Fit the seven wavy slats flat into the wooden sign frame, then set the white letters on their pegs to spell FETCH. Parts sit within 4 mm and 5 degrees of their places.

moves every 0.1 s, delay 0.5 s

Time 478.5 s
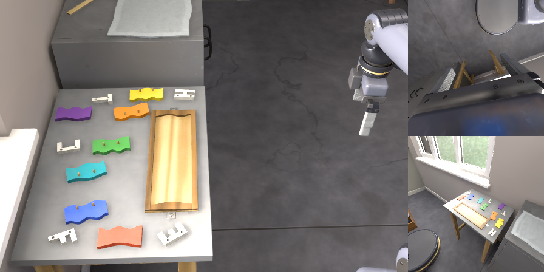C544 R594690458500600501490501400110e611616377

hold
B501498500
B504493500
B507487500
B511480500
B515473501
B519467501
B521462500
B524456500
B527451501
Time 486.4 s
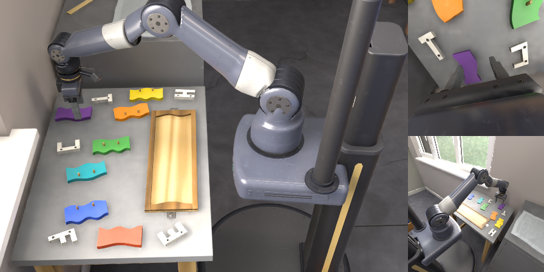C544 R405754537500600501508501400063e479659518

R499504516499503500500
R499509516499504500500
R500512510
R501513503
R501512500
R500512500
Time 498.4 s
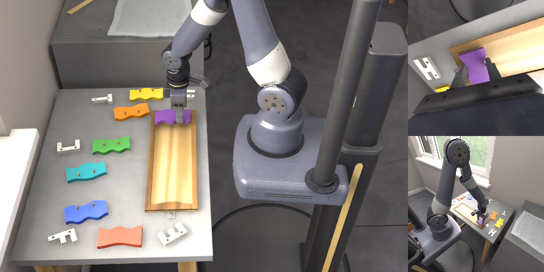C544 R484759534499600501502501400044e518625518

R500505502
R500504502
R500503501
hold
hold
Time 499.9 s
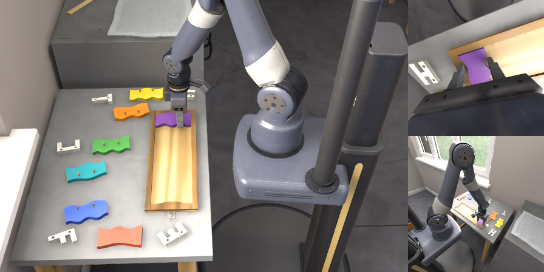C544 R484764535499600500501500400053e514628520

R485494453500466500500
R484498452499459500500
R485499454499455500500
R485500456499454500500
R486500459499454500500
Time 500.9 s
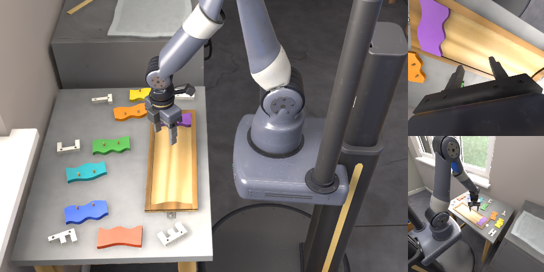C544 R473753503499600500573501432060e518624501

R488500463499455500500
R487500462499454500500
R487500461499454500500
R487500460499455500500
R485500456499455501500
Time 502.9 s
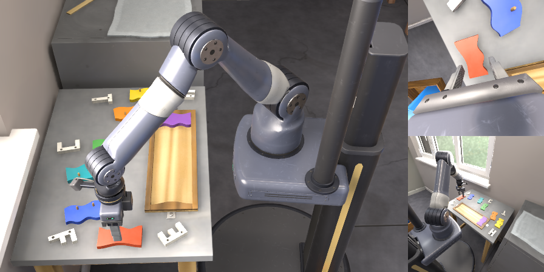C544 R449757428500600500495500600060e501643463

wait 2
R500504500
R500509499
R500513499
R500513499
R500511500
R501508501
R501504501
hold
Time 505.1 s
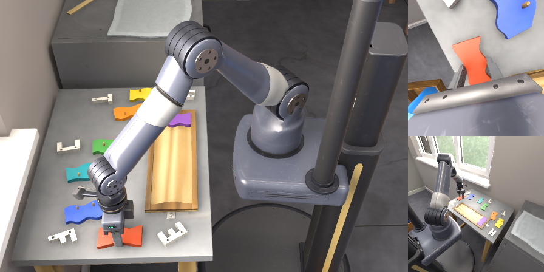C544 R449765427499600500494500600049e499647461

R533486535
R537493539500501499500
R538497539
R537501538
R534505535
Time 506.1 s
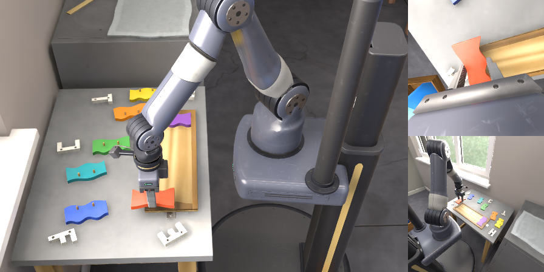C544 R471753451499600499496501600049e516628477

hold
hold
hold
hold
hold
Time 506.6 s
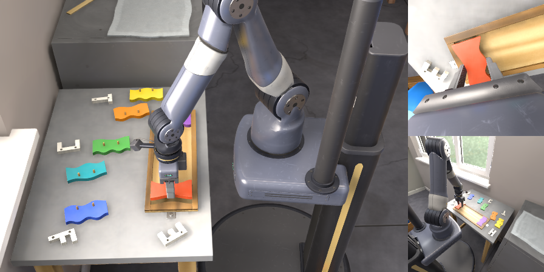C544 R480759460499600499495501600049e517627480

hold
R499501500500501500500
R498503500
R499506500
R499508500
R500507500
R501505499
R500505499
R500504499
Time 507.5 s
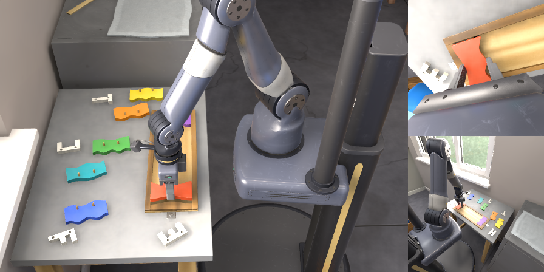C544 R480760460500600499496500600049e516627479

hold
hold
R500501500499501501511
hold
R500501500
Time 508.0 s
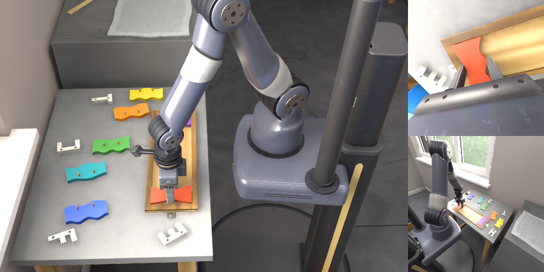C544 R480764460500600500496500600049e513629477

hold
R500497500
R500491500
R494483500500501500500
R481477498500504500500
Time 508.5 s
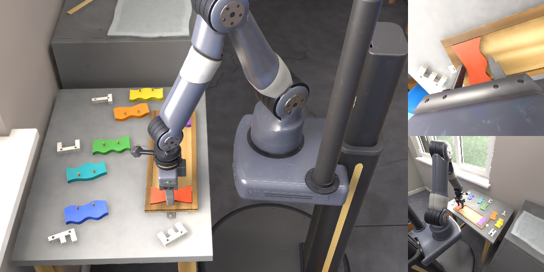C544 R480764460500600499497501600059e513630477

R468479495500514500500
R456486492501529500500
R451494492501540500500
R453498493500545500500
R455499493500546501500
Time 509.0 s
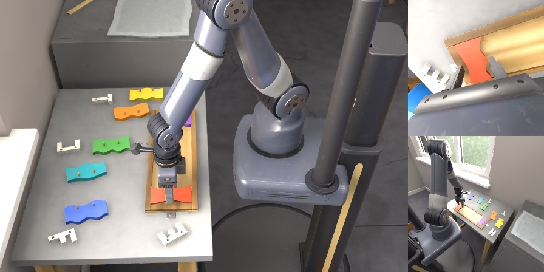C544 R479760459499600499498501600060e515628479

R453500492500547501500
R454501492500543501500
R455501493500537501500
R459501494499527501500
R466502495499513500500
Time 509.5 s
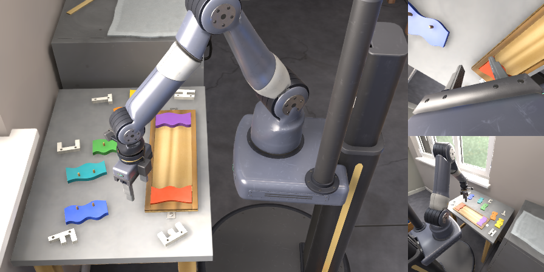C544 R456753455500600500551500586060e508632478

R475503496500504500500
R485504497
R493503499
hold
hold
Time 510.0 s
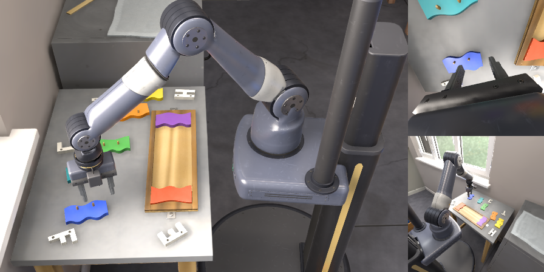C544 R431754451499600500595501530060e494644475

hold
hold
hold
R501504501
R501508501
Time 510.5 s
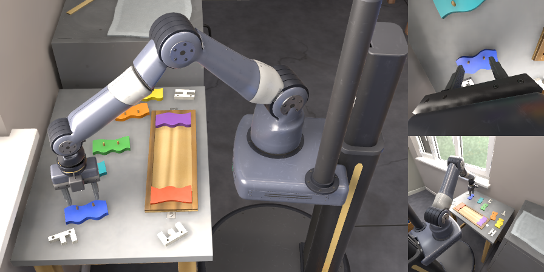C544 R423756449499600500596501527060e489650474

R501512501499499501500
R501513501
R501511501
R501507501
hold
hold
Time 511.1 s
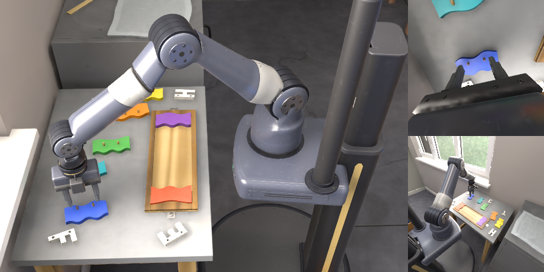C544 R423758449499600500596501527060e488651474

R501499501500500500477
hold
hold
hold
hold
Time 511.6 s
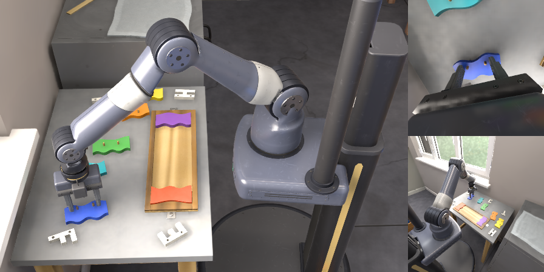C544 R423763449499600499596502528060e486653473

hold
R501493501
R502486502
R508477509500501500500
R515472518500505500500
R523477528500520500500
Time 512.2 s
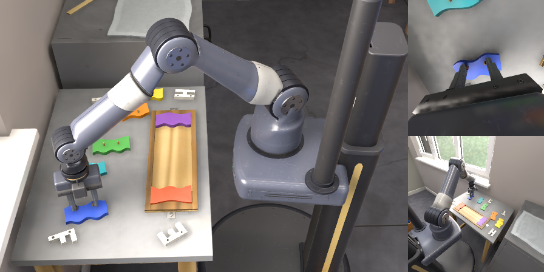C544 R423763449499600499596502528047e486653473

R528486533500536500500
R528493534500544500500
R525496531500546499500
R523499528500547499500
R521499525500547500500
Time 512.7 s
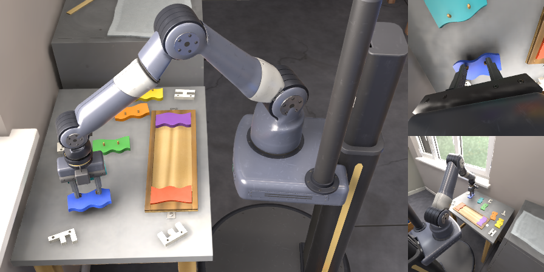C544 R427753454498600499598502521047e491646477

R520499524500547500500
R519499524500546500500
R519499524500547500500
R519499523500547499500
R519499522500547499500
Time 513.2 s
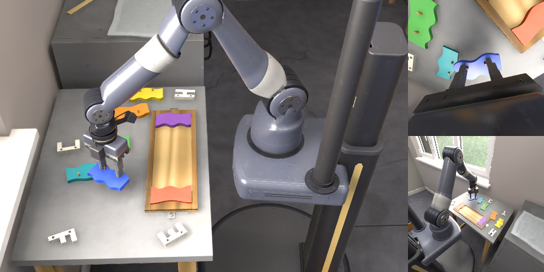C544 R441751471499600500580501441047e500635486

R519499523500547500500
R520499523501546500500
R520499523500546500500
R521499525500547500500
R521499527500547500500
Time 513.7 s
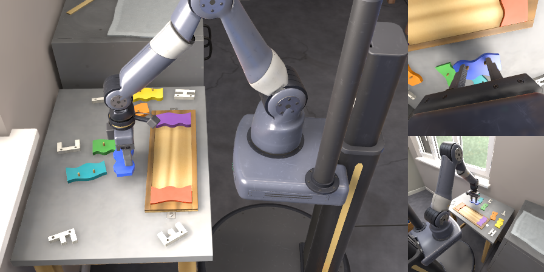C544 R451751484499600500505500400047e506630492

R523500528500546499500
R526501530500545499500
R527502532500538500500
R527504533501529500500
R523508529501516500500
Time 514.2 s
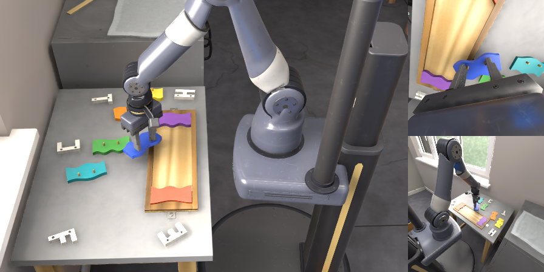C544 R462751497499600500426499433047e513626498

R519512522
R512512513
R505509506
hold
R500501500
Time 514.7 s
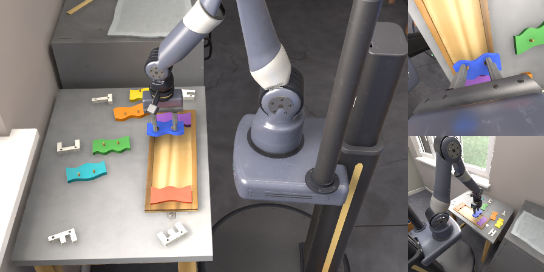C544 R475752514500600499400500496047e520623505

hold
hold
hold
hold
hold
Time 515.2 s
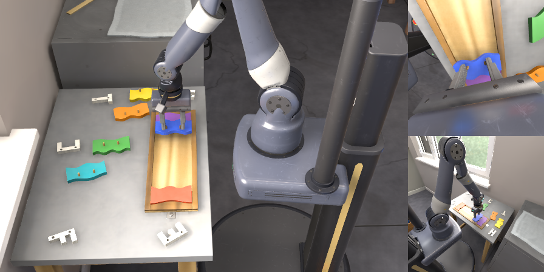C544 R479757519500600500400500497047e518624509

R500500500
hold
hold
R501500500
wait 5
R499501500
R499503500
R500506500
R500508500
R500507501
R500505502
R501503502
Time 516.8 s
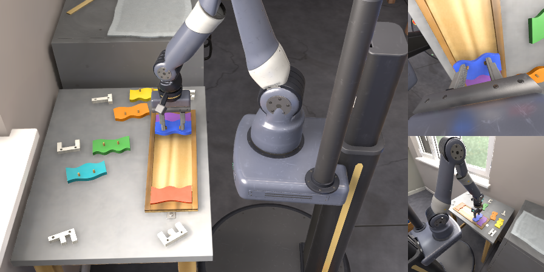C544 R479758519500600500400500497047e517625509

R501503501
hold
hold
R501501500500500500513
hold
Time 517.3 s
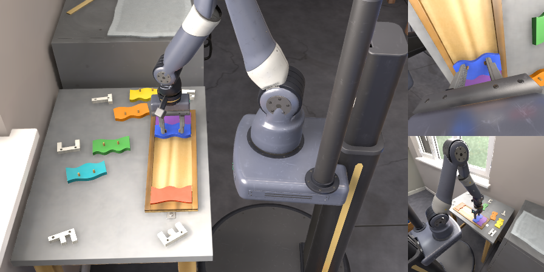C544 R478761519500600500400500497047e513627510

hold
hold
R500496500
R500489500
R493483506500499500500
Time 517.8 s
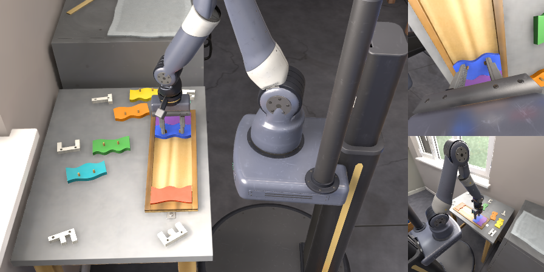C544 R479762519500600500400500497051e513627511

R481481514500497500500
R468484523500495500500
R459490529500491500500
R456497531500489500500
R456500531500489500500
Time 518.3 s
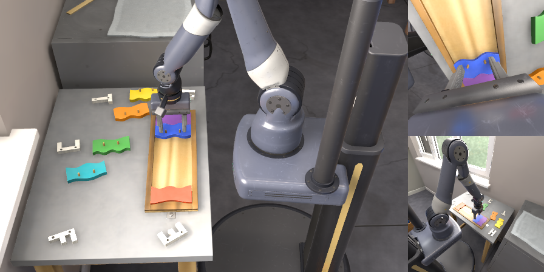C544 R478759519500600500400500497060e514626510

R461502528500491500500
R469503523500495501500
R477504517500498501500
R486504511
R493503505
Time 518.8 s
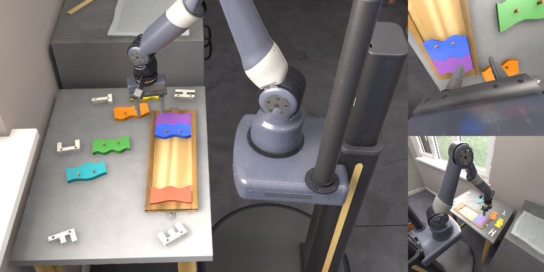C544 R459753533500600500402500482060e510629515

hold
hold
hold
R501500500
hold
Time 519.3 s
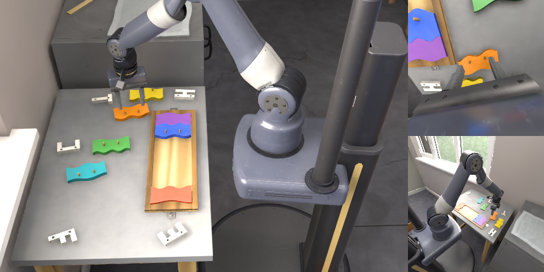C544 R445755543500600500403500475060e500637521

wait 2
R501504500
R501509500
R500513500501499500500
R500514500
R501512500
R501508500
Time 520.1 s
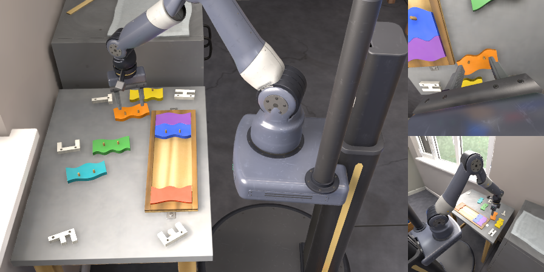C544 R445756543500600500403500475060e500638521

R501504500
hold
hold
R501499500500500501477
hold
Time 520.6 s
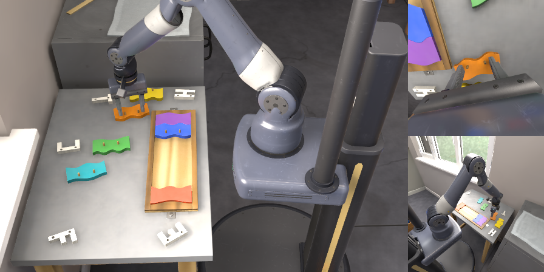C544 R445763543500600501403500474060e497641522

hold
hold
hold
hold
hold
hold
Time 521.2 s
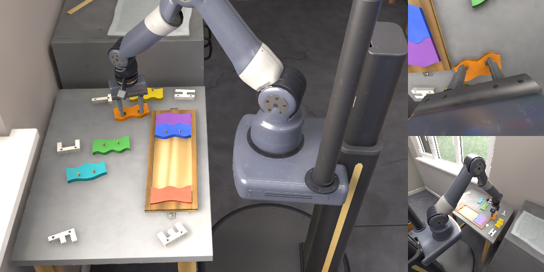C544 R445763543499600501403499474048e496641523

R501493500
R501486498
R505477491
R510472480
R517476467500502500500
R522486457500504499500
R523494452499505499500
R523498452499505500500
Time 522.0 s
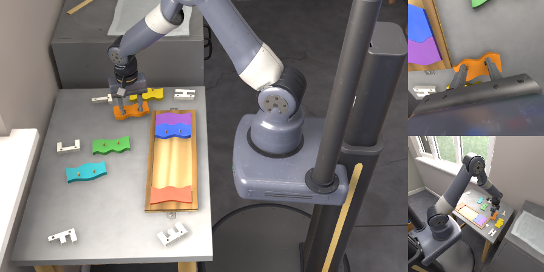C544 R445761543499600501403499474047e498639522

R524499452500506500500
R524499452500506500500
R524499452499506500500
R524499452499506500500
R524499452499506500500
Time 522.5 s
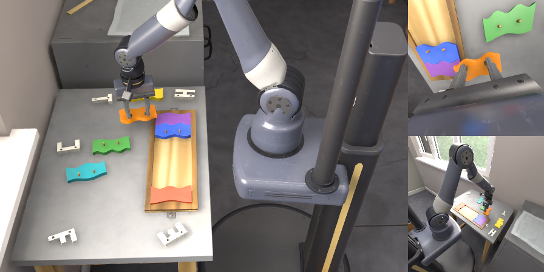C544 R454751524500600501402500479047e508630511

R523500452500505500500
R522502454500504500500
R521506457499503499500
R518510464
R513512474
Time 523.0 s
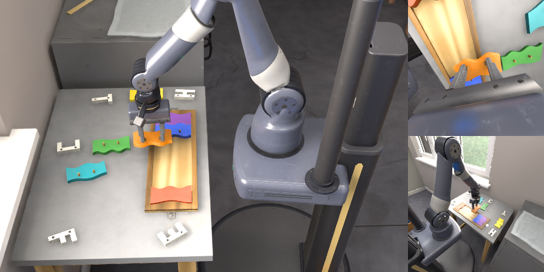C544 R467751497499600500400499490047e517624499

R507512486
R503510494
R501506499
hold
hold
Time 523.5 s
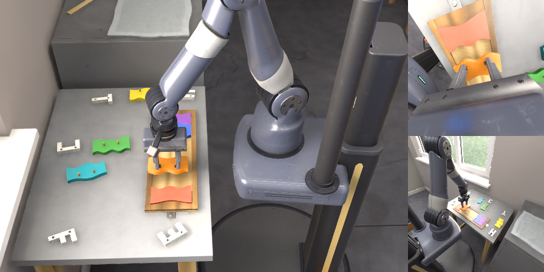C544 R478754473500600500400500497047e520624488

hold
hold
hold
hold
R500501499500500501500
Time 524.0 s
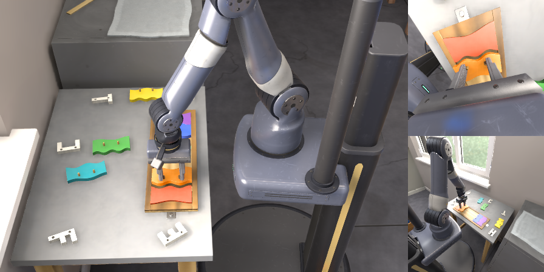C544 R480758469500600500400500497047e517625484

R500503498
R501506499
R500507500
R500506500
R500505499
R501504499
R501503499
hold
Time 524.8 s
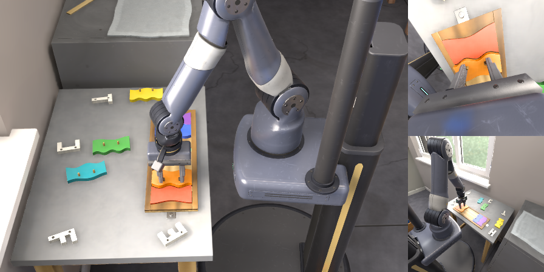C544 R480760468499600500400499497047e516626483

R501501500500499500500
hold
hold
R501501500500500500513
hold
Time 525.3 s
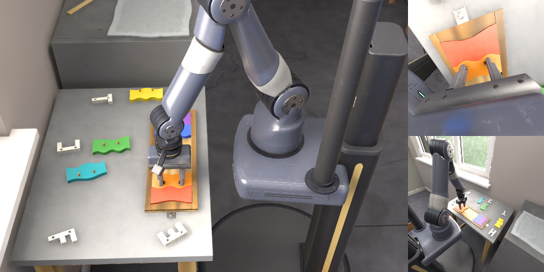C544 R480762468499600500400499497047e514628482

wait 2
R500496501
R500490501
R493484502
R479481504500499500500
R465483507500497500500
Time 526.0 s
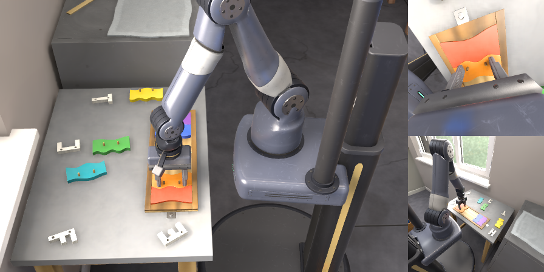C544 R480763468499600500400499497060e513628482

R455490509500495500500
R449495510500493500500
R447499510500491500500
R448500510500491500500
R449500510500491500500
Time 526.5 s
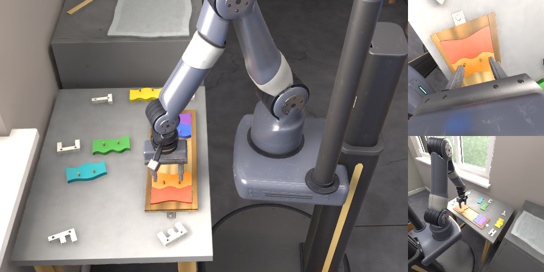C544 R476756468499600500400499496060e517626484

R449500510500492500500
R450501510500493501500
R456502508500495501500
R465503507
R475503505
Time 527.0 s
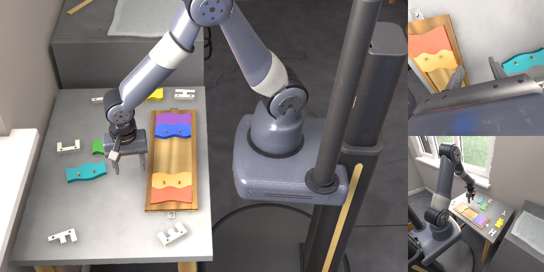C544 R449754473500600500402500482060e504633487

R486503504
R493503502
hold
hold
hold
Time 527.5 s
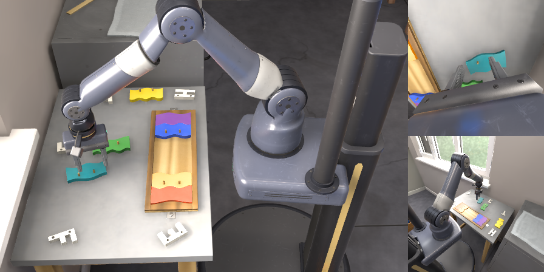C544 R424755478500600500404500471060e489645489

hold
hold
hold
hold
R501498501
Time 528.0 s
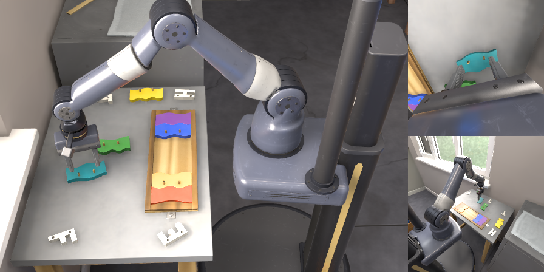C544 R419756478500600500404500472060e486648489

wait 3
R502504500
R502508500499500500500
R501512500
R501513501
R501511501
R501507501
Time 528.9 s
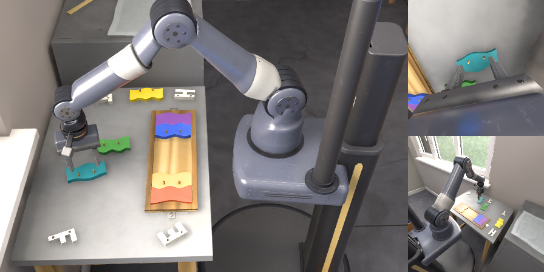C544 R419756478500600500404500472060e487648489

R501503501
hold
R501500500500499500477
hold
R501499501
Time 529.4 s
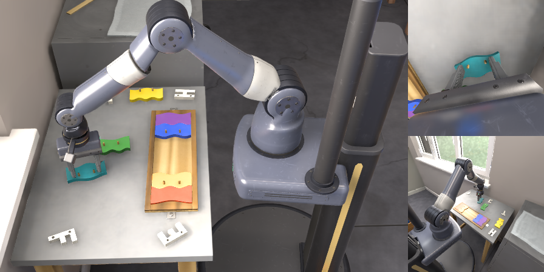C544 R419762478500600499404500472060e484650489

hold
hold
hold
R501493500500500501490
R502486501
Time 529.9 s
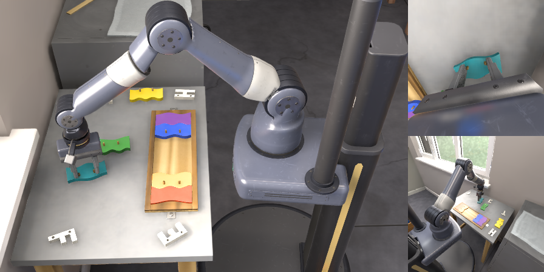C544 R419763478500600499404500471047e484651489

R510478504
R519473509500501500500
R532477515500503500500
R542486520500505499500
R547492522500507499500
R548496521500508499500
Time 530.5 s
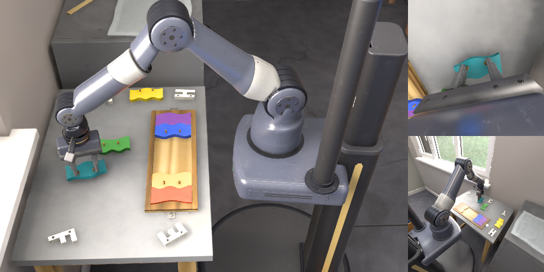C544 R419760478499600499404499471047e485649489

R549498522500508500500
R549499522500509500500
R548499522500509499500
R547500522500508499500
R545502520501505500500
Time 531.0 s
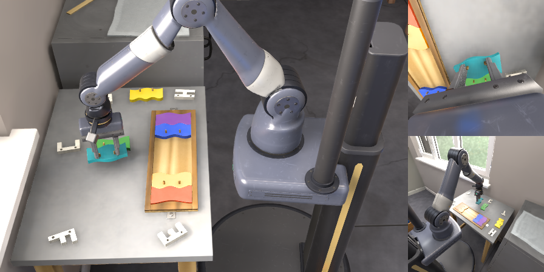C544 R437751487499600499403499478047e499635494

R542505519501503500500
R534509515500502499500
R524511511
R514511506
R506509503
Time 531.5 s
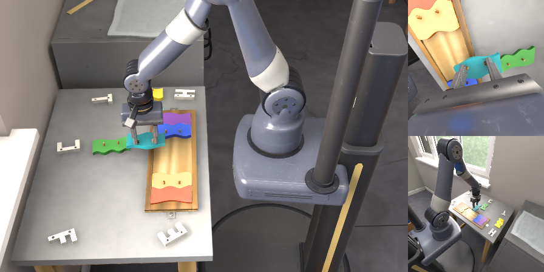C544 R463751499499600499400499494047e514625500

R502505501
hold
hold
hold
hold
